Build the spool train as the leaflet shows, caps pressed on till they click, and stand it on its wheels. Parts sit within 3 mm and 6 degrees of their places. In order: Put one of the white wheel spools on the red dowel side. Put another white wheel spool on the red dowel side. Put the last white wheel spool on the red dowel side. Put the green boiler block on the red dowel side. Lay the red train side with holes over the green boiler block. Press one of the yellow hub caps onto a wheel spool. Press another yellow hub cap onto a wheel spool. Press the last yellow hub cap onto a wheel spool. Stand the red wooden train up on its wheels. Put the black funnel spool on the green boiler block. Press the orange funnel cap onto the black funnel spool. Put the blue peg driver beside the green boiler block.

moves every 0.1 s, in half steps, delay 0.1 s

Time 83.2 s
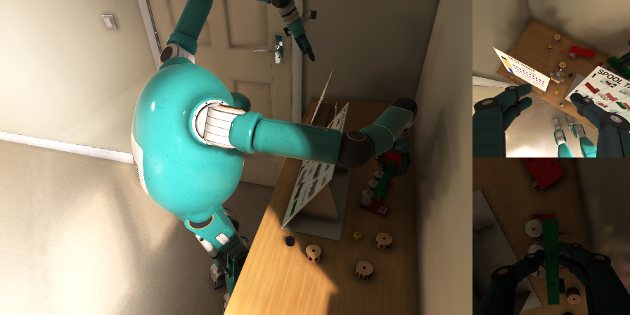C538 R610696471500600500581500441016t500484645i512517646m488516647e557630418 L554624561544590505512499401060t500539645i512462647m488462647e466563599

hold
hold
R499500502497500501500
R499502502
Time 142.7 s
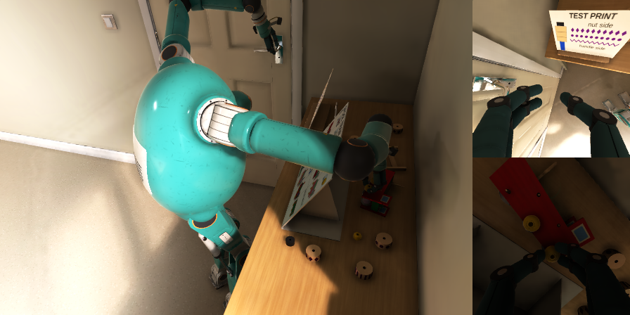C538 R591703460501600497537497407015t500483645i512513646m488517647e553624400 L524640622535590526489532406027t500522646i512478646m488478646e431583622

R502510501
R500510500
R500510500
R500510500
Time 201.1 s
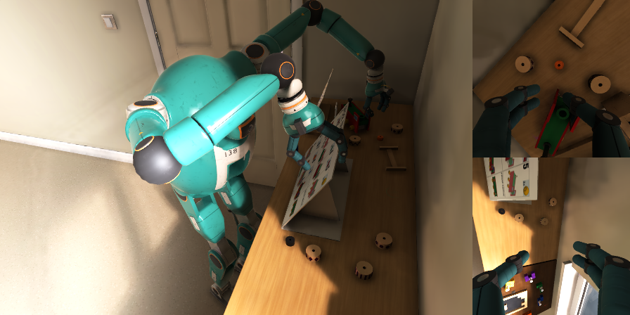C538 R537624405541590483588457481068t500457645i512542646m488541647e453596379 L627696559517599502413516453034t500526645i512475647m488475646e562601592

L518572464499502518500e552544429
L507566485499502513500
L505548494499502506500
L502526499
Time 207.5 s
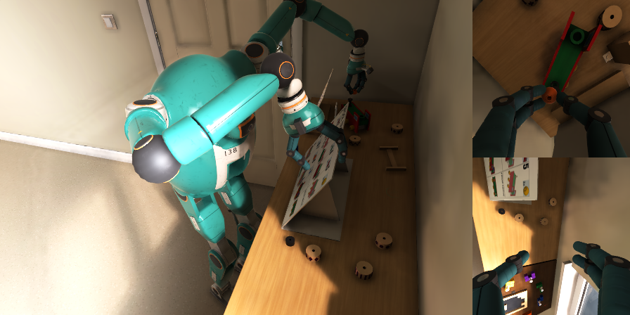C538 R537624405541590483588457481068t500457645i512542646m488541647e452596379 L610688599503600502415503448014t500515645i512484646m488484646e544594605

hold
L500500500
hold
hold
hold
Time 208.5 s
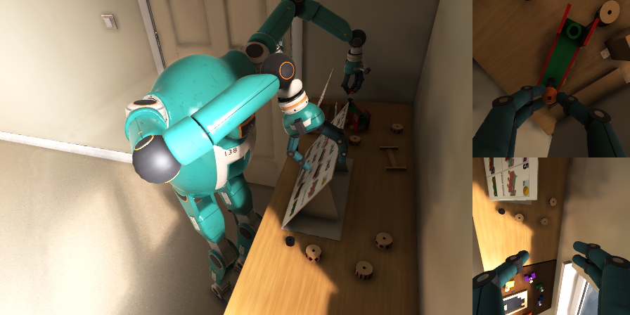C538 R537624405541590483588457481068t500457645i512542646m488541647e452596379 L608689599501600502415502447014t500515645i512484646m488484646e544593606

L498510501
L498510501
L500512500
L499512498
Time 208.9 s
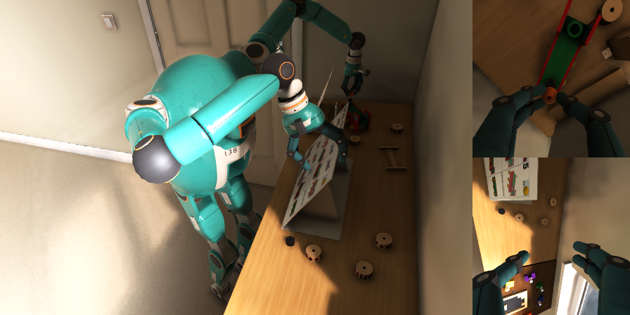C538 R537624405541590483588457481068t500457645i512542646m488541647e452596379 L608691599501600502415502447014t500515645i512484646m488484646e544594605

L498510501
L498510501
L498510501
L500510500
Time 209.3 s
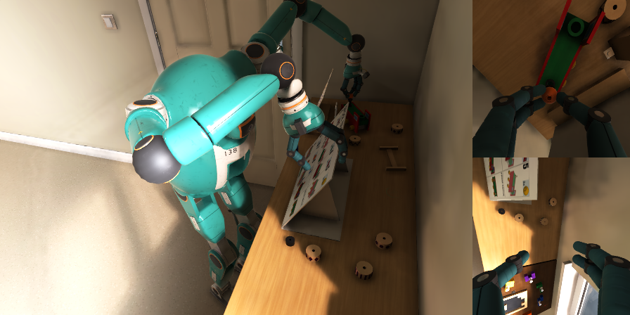C538 R537624405541590483588457481068t500457645i512542646m488541647e452596379 L608694599501600502415502447014t500515645i512484646m488484646e545594605

L502510499
L500512500
L500512500
L500508500
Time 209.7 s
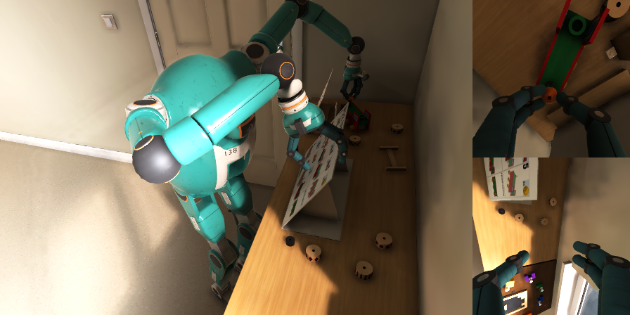C538 R538624405541590483588457481068t500457645i512542646m488541647e452596379 L608696599502600502415502447014t500515645i512484646m488484646e547595604

L500498500
hold
hold
hold
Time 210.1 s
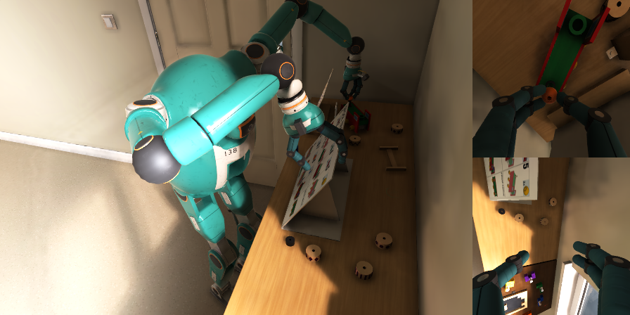C538 R538624405541590483588457481068t500457645i512542646m488541647e452596379 L608696599502600502415502447014t500516645i512484646m488484646e547595604

hold
hold
L500504500t500480491i500518492m500515494
L500508500t500475487i500522490m500519492
L499512498
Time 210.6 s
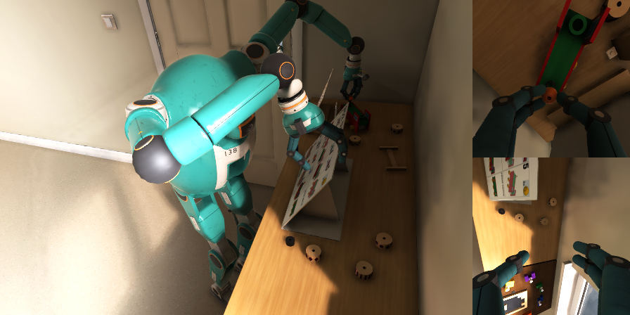C538 R537624405541590483588457481068t500457645i512542646m488541647e452596379 L608696599502600502415502447014t500515645i512484646m488484646e547595604

L499516498t500475487m500519492
L500520500
L500522500
L499526498t500474486i500521492
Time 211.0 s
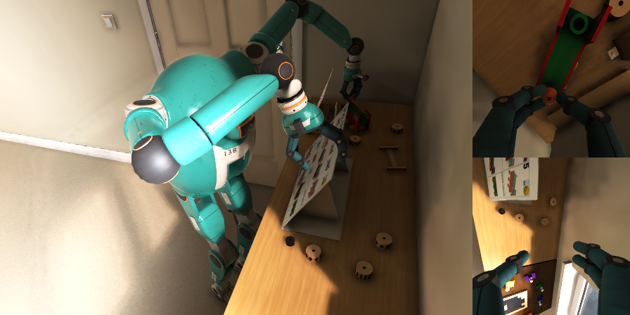C538 R537624404541590483588456481068t500457645i512542646m488541647e452596379 L608697599502600502415503447013t500515645i512485646m488484646e547595604

L502502499
hold
hold
hold
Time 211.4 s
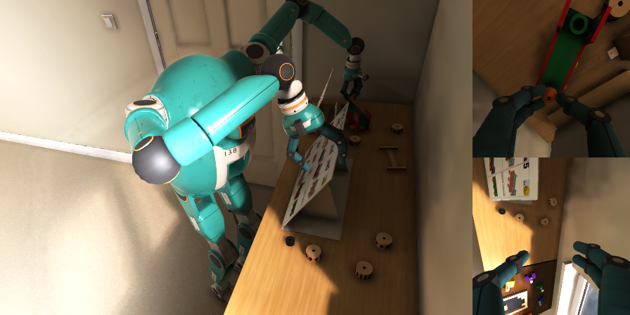C538 R538625405540590483588457481068t500457645i512542646m488541647e452596379 L608697599502600502415502447013t500515644i512485646m488484646e547595604

hold
L500506500500500500500
L501502502
hold
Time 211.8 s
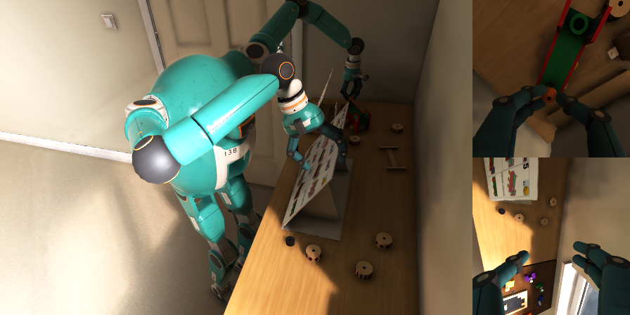C538 R537624405541590483588456481068t500457645i512542646m488541647e452596379 L608697599502600502415503447013t500515644i512484646m488484646e547595604

hold
L500502500
L500500500
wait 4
Lt500485494i500512496m500511496
Lt500499500i500501500m500501500
Lt500501500i500499500m500499500
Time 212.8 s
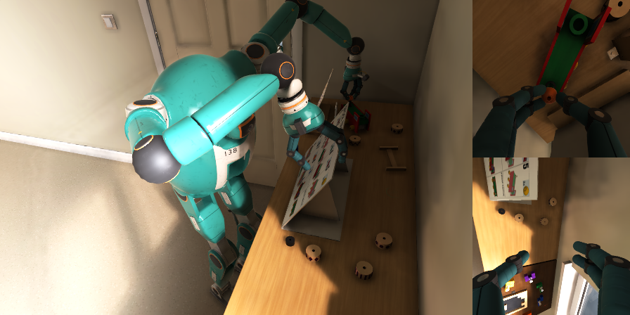C538 R537624405541590483588456481068t500457645i512542646m488541647e452596379 L608696599502600502415503447014t500515645i512484646m488484646e547595604

Lt500502500i500498500m500497500
Lt500503499i500497499m500496499
Li500497500
Lt500502499i500496500m500497500
Lt500502500i500498500m500499500
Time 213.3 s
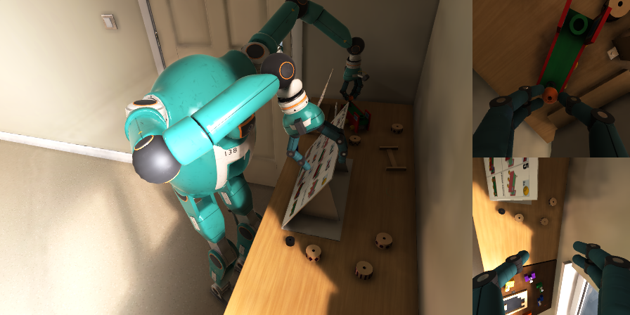C538 R538624405541590483588457481068t500457645i512542646m488541647e452596379 L608696599502600502415503447021t500519645i512481646m488480645e547595604

Lt500502501m500499501
Lt500502501i500499500
Lt500502501
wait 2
L500478500t500506500i500495500m500495500
L499452498
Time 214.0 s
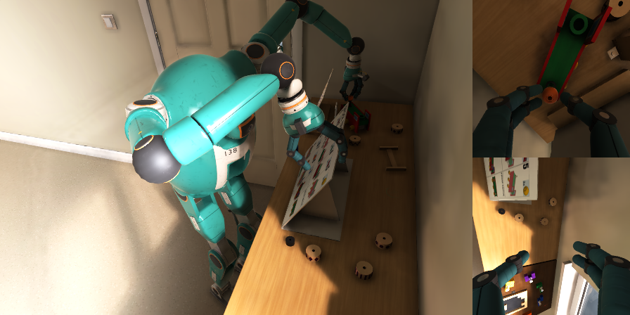C538 R538624405541590483588457481068t500457645i512542646m488541647e452596379 L608696599502600502415502447027t500523646i512478646m488478646e547595604

L499426498
L500406500500502500500
L500396500502504499500m500499500
L499396498502506496500
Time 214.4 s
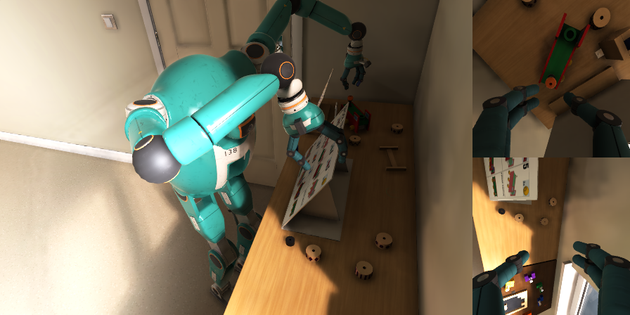C538 R537624405541590483588456481068t500457645i512542646m488541647e452596379 L608678599502600502415503448037t500528646i512474646m488474646e540591607

L494398492501514492500e453488517
L487398485503522488500e447490519
L478400477507526485500e443488517
L471404467507528482500
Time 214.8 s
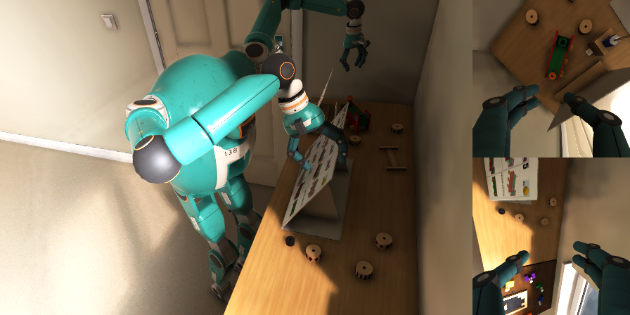C538 R538624405541590483588457481068t500457645i512542646m488541647e452596379 L606656597510599503410511458038t500528646i512474646m488473646e530588610

L464412457509530481500
L457420452511532482500
L456434450510530483500e451502511
L457444452509526486500e471538521
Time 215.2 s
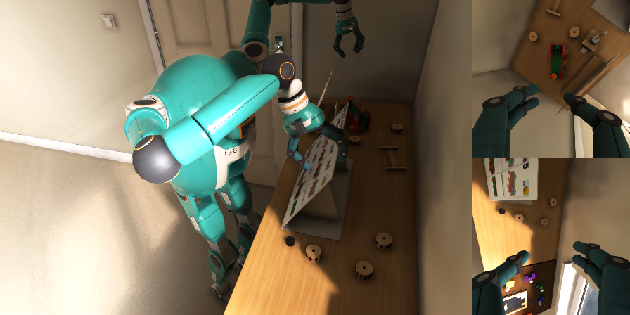C538 R537624405541590483588457481068t500457645i512542646m488541647e452596379 L598637588525596507405526481038t500528646i512474646m488473646e516585613

L456448448511526484500e495564526
L449450441513526483500e504558519
L443450436514526485500e504532509
L444460437512522489500e507508500
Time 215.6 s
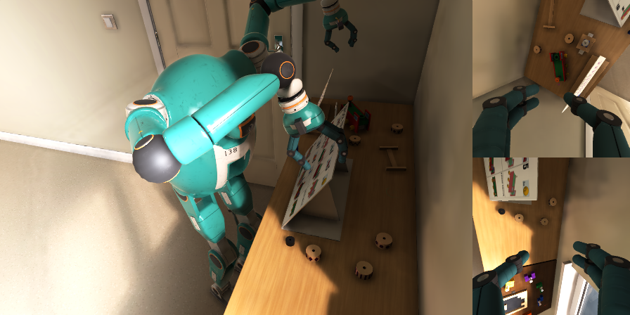C538 R538624405541590483588456481068t500457645i512542646m488541647e452596379 L588626575539592509408539502038t500528646i512474646m488473646e513595618

L452470441508518491500e512498496
L462480456506512495500
L477490472505506496500
L491496487
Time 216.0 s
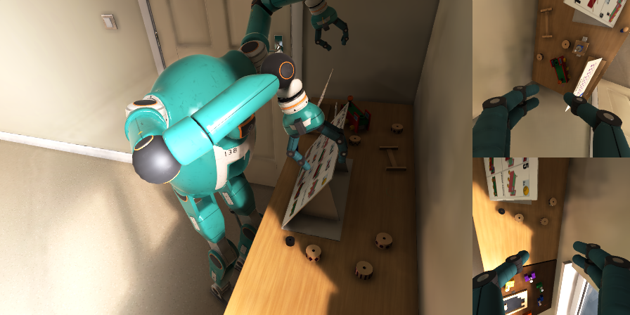C538 R537624405541590483588456481068t500457645i512542646m488541647e452596379 L578620564546588510412544516038t500528646i512474646m488473646e515596617

hold
L500500500
hold
B497498500
B488492502
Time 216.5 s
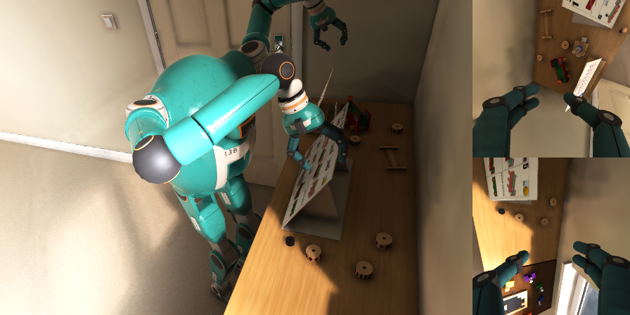C538 R538624405541590483588457481068t500457645i512542646m488541647e452596379 L577619563546588510412544516038t500528646i512474646m488473646e515595617

B476484505
B465476507
B459472508
B458472508
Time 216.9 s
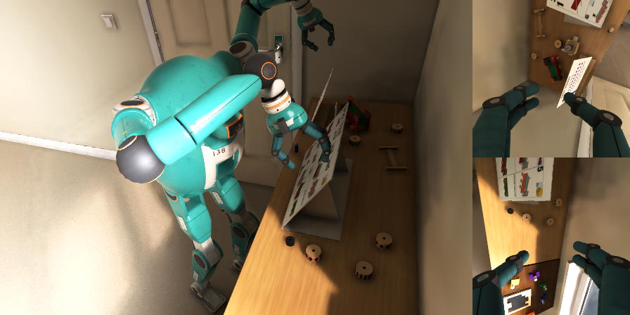C538 R526624408541590484588457482068t500457645i512542646m488541647e443596381 L563619567546588511411544515038t500528646i512474646m488473646e503595619

B464477507
B476484505
B490493503
hold
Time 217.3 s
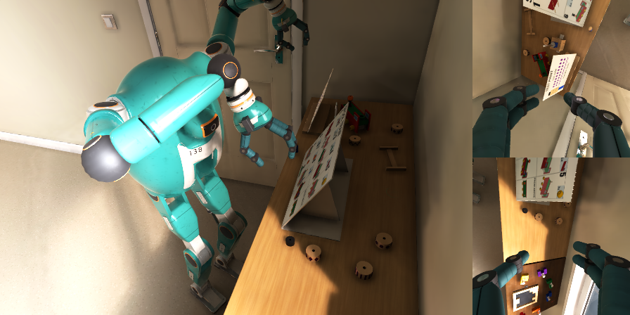C538 R510624411542590484588456484068t500457645i512542646m488541647e427596383 L544619571546588512412545513038t500528646i512474646m488473646e482595622

hold
hold
hold
hold
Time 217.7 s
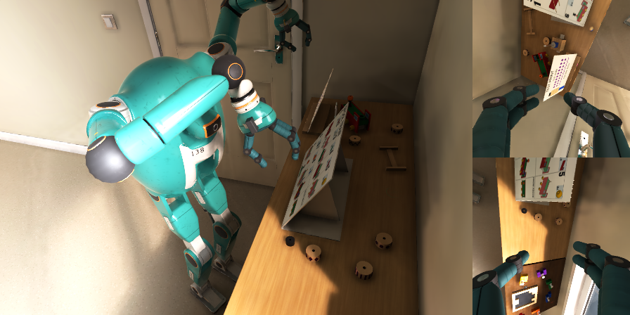C538 R512624411541590484589457484068t500457645i512542646m488541647e427596383 L546619571546588512411544513038t500528646i512474646m488473646e482595622

hold
hold
hold
hold
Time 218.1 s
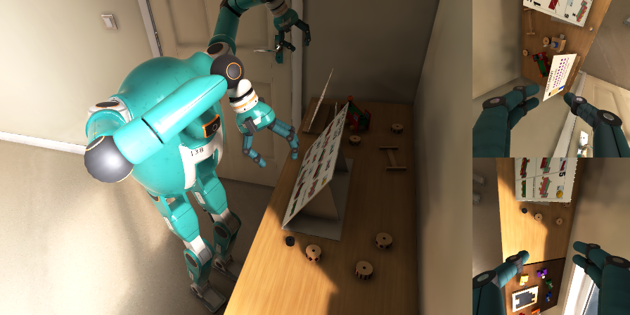C538 R512624411541590484589457484068t500457645i512542646m488541647e427596383 L546619571546588512411544513038t500528646i512474646m488473646e482595623

L495504479492488503500
L492510457485472506500
L490518444478458510500
L490524439472448509500
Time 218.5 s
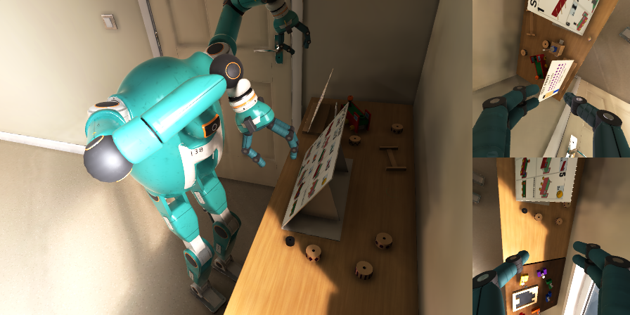C538 R511624411541590484589457484068t500457645i512542646m488541647e427596383 L545621565542590511409542498038t500528646i512474646m488473646e486593621

L489528442470444509500
L490530446470442506500
L491532451473440506500
L492536452475438510500
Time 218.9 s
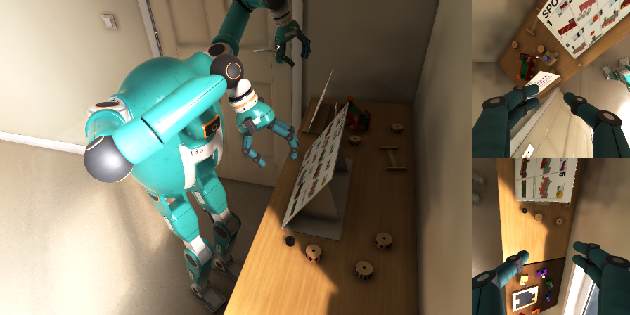C538 R511624411541590484589457484068t500457645i512542646m488541647e427596383 L542627553532594507418531453038t500528646i512474646m488473646e496589617

L494540456480438516500
L496542459485440520500
L495550465491440526500
L497562471494444526500
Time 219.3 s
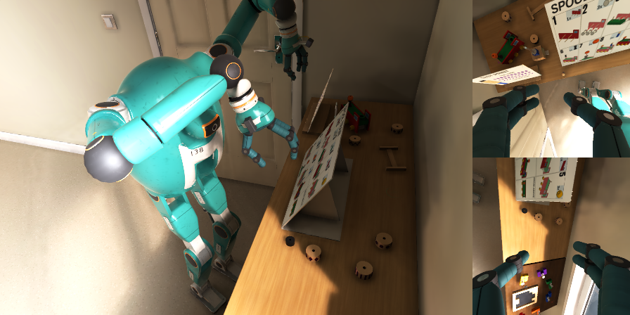C538 R511624411541590484589457484068t500457645i512542646m488541647e427596383 L541636543517598505445514418038t500528646i512474646m488473646e507587611

L499580481496458519500
L498596494498474511500
L497606499499488506500
L497608499
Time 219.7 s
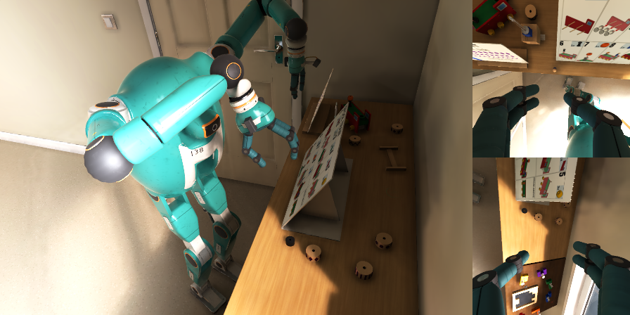C538 R511624411541590484589457484068t500457645i512542646m488541647e427596383 L540655540502600506468506405038t500528646i512474646m488473646e515589607

L499608498
L500608500
L500606500
L498606501
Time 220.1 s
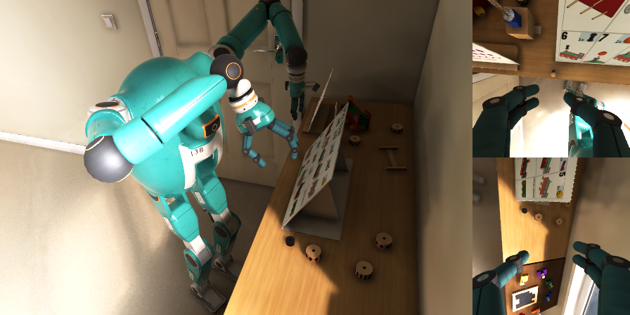C538 R511624411541590484589457484068t500457645i512542646m488541647e427596383 L540678540501600506469506405038t500528646i512474646m488473646e521592604

L499600498
L499590498
L500572500
L498552501e518522490
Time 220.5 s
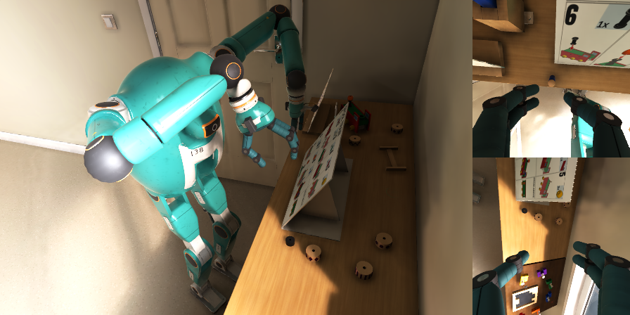C538 R511624411541590484589457484068t500457645i512542646m488541647e427596383 L540699540501600506468507405038t500528646i512474646m488473646e529602600

L498532501e512508492
L502514499
L502506499
hold
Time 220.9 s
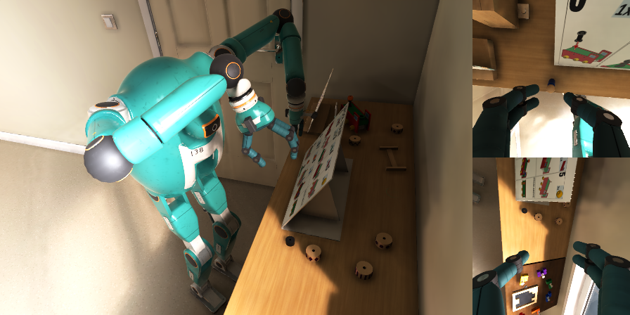C538 R511624411541590484589456484068t500457645i512542646m488541647e427596383 L540705540502600506468507405038t500528646i512474646m488473646e532606598

hold
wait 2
L500522500498498501500t500495500i500504500m500505500
L500546500
L502554499t500495500i500504500
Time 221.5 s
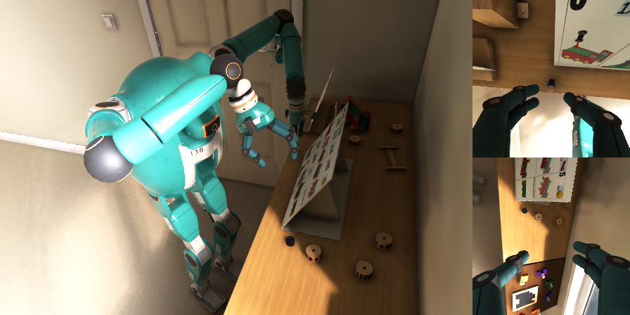C538 R511624411541590484589456484068t500457645i512542646m488541647e427596383 L540707540502600506469506405036t500527646i512474646m488474646e533607597

L502546499499500498500t500495500i500504500m500505500
L500526500t500495500i500504500m500505500
Lt500495500i500504500m500505500
L500500500t500495500i500504500m500505500
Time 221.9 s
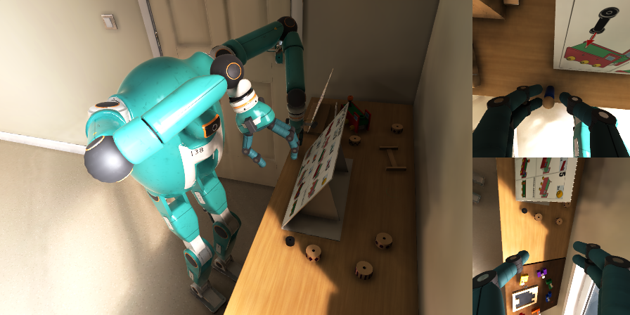C538 R511624411541590484589457484068t500457645i512542646m488541647e427596383 L540717540502600505469506405024t500520646i512479646m488480646e535613595

Lt500495500i500504500m500505500
Lt500495500i500504500m500505500
Lt500495500i500504500m500505500
Lt500495500i500504500m500505500
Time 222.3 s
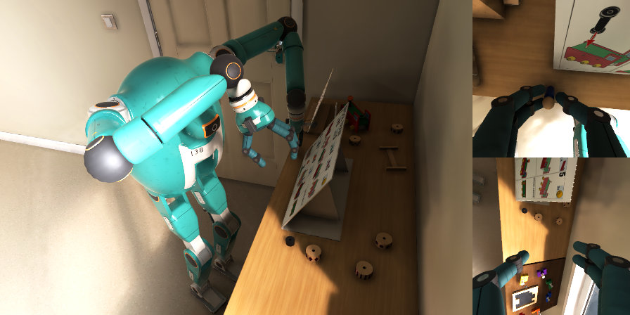C538 R511624411541590484589457484068t500457645i512542646m488541647e427596383 L541717540502600505469506405013t500514645i512484646m488486647e535613595

Lt500499500i500504501m500501500
Lt500501500i500504501m500499500
Lt500496498i500501499m500503498
Lt500492497i500503498m500506498
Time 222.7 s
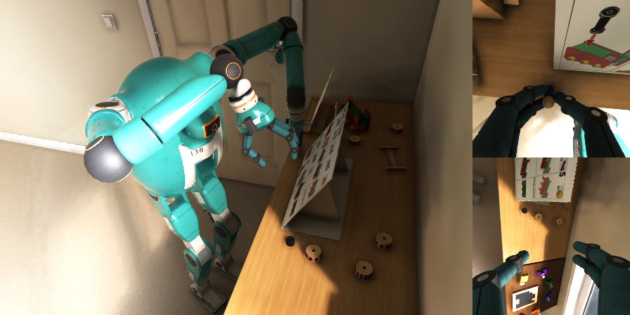C538 R511624411541590484589457484068t500457645i512542646m488541647e427596383 L540717540502600505469506405009t500513646i512487647m488488647e535613595

hold
hold
L500474500i500504498
L501446502
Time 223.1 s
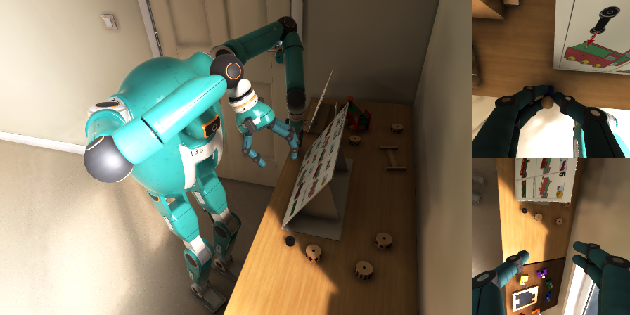C538 R511624411541590484589457484068t500457645i512542646m488541647e427596383 L540717540502600505469506405006t500511645i512487646m488488647e535613595

L501420502
L500404500
L502392499
L506394501499498498500t500493497i500505498m500507497
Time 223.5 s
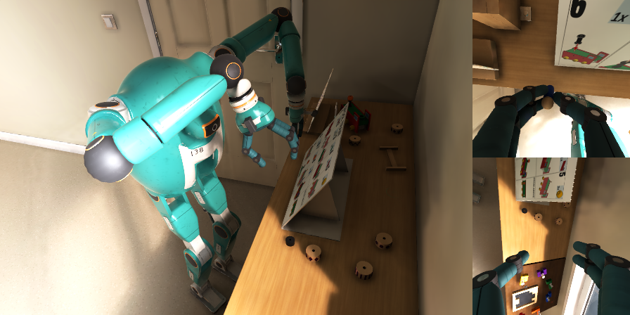C538 R511624411541590484589457484068t500457645i512542646m488541647e427596383 L541701540502600505469506405006t500511645i512487646m488488647e530603599

L515396507497494492500t500492497
L528400512495492486500m500508497
L542408519492490481500i500505498
L557416524491488480500
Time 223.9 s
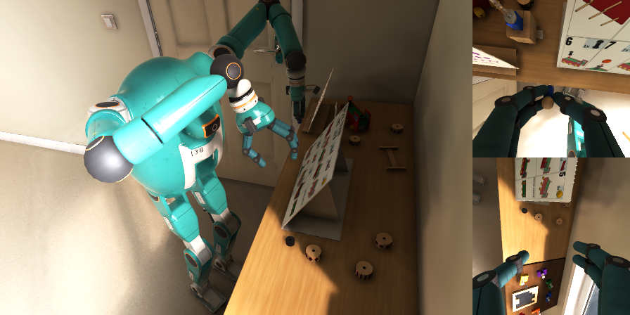C538 R511624411541590484589457484068t500457645i512542646m488541647e427596383 L544678541508600503473505404005t500510645i512487646m488489646e519591605

L571428529492488481500e456484521
L581440530495488486500
L589452534499486491500
L593462536499484496500
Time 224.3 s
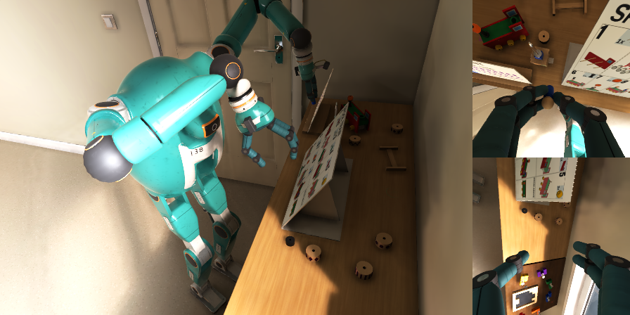C538 R511624411541590484589456484068t500457645i512542646m488541647e427595383 L558661547521598498482502402005t500510645i512487646m488489646e509587610

L596474538499484496500
L599486539499486496500
L599500539499486496500
L599514539499484496500
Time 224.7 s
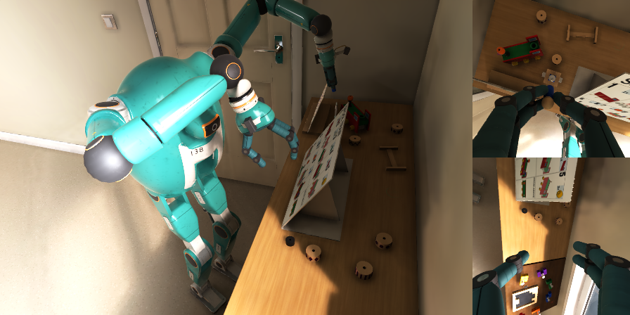C538 R511624411541590484589457484068t500457645i512542646m488541647e427596383 L579655555524597500494502400005t500510645i512487646m488489646e513589608

L596530538499484496500
L589544534498486497500
L581560530498486501500
L571574526501486509500
